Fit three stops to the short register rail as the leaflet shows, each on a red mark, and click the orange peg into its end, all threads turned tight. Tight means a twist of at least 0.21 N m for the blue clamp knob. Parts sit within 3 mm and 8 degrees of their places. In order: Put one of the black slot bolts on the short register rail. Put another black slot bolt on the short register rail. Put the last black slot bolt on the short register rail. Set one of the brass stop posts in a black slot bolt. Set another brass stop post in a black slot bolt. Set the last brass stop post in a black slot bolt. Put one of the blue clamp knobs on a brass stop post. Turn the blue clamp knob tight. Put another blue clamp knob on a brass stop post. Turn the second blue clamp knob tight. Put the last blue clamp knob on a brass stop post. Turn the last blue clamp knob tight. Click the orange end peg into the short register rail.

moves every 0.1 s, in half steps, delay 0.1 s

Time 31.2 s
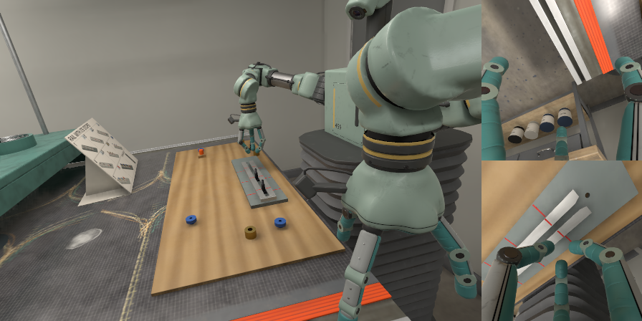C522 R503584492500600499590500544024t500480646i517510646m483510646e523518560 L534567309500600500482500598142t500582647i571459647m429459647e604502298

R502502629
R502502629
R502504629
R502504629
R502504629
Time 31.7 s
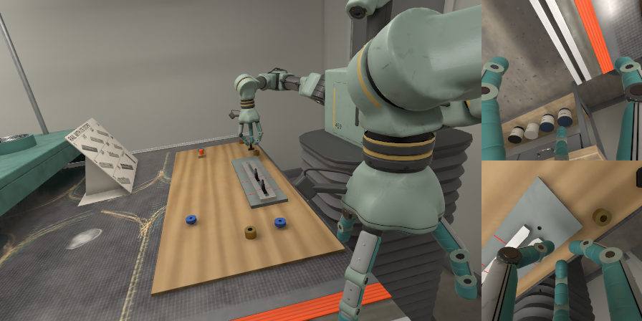C522 R504584520500600499590500544024t500480646i517510646m483510646e547529575 L534567309500600500482500598142t500582647i571459647m429459647e604502298

R502504629
R502510627
R502514623
R500518609e545532505
R502522588
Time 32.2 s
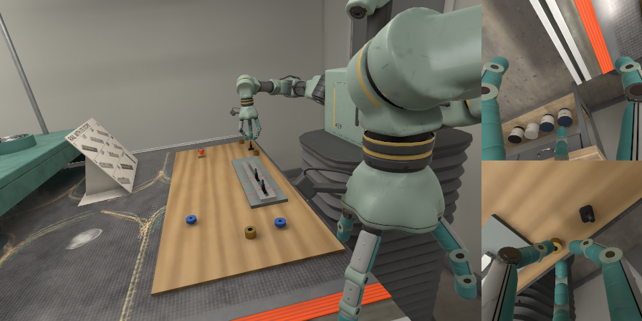C522 R504587547500600499590500544024t500480646i517510646m483510646e565540580 L534567309500600500482500598142t500582647i571459647m429459647e604502298

R501524560
R502522534
R502514516
hold
R502500502
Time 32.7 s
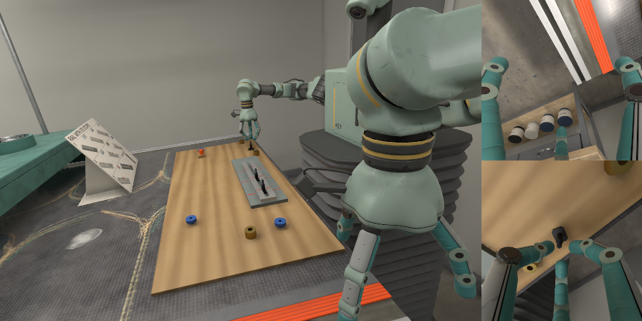C522 R504592560500600499590500544024t500480646i517510646m483510646e570544580 L534567309500600500482500598142t500582647i571459647m429459647e604502298

hold
hold
hold
hold
R502496498
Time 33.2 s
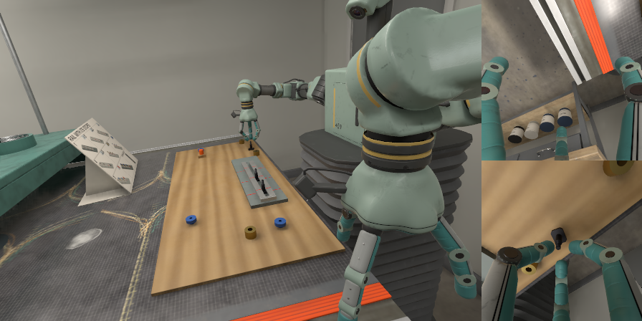C522 R504592560500600500590500544024t500480646i517510646m483510646e570544580 L534567309500600500482500598142t500582647i571459647m429459647e604502298

R502496496
hold
hold
hold
R500520498
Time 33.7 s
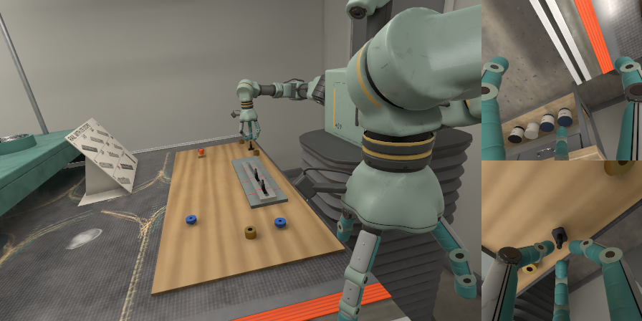C522 R504592560500600500590500544024t500480646i517510646m483510646e570544580 L534567309500600500482500598142t500582647i571459647m429459647e604502298

R498540496
R498546496
R498534498t500504500i497498500m503499500
R500520500t500505500i496498500m504498500
R502512500i496498500
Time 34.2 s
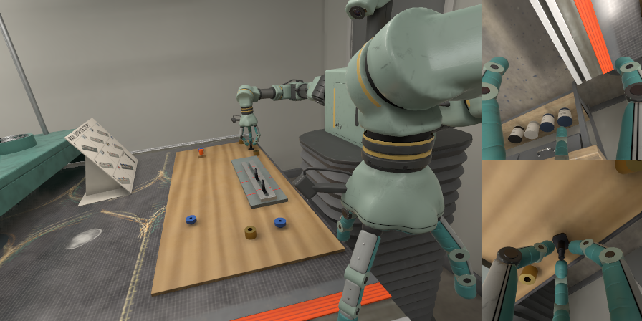C522 R503599559500600500590500543021t500482647i516509647m484509646e570545580 L534567309500600500482500598142t500582647i571459647m429459647e604502298

Rt500505500i496498500m504498500
Rt500505500i496498500m504498500
Rt500505500i496498500m504498500
Rt500505500i495497500m504498500
Rt500501499i499499499m501500499
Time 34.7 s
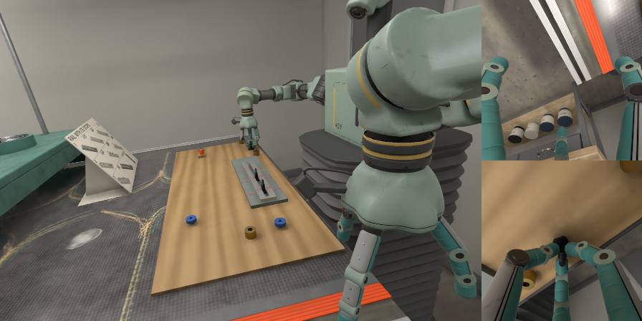C522 R503601559500600500590500544010t500488647i511507647m488507647e570545580 L534567309500600500482500598142t500582647i571459647m429459647e604502298

Rt500504497i494496496m505497497
Rt500508495i490494493m510494494
R502496500500502500500t500510495i487492492m512493493
R502486496500512500500i488493493
R501474488500526500500
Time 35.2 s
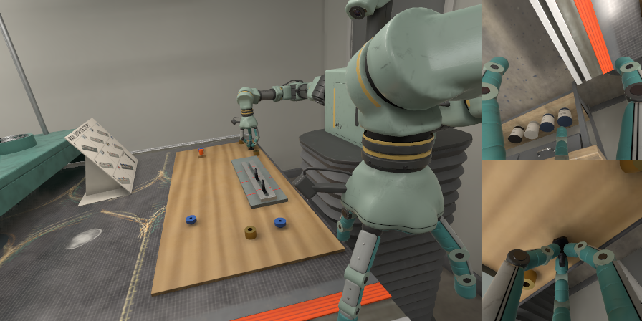C522 R503601559500600500590500543007t500489646i510506646m490506646e570545580 L534567309500600500482500598142t500582647i571459647m429459647e604502298

R496464466500542502500
R493462440500554500500
R488462411500560500500
R486466391500562500500
R482472377500564500500
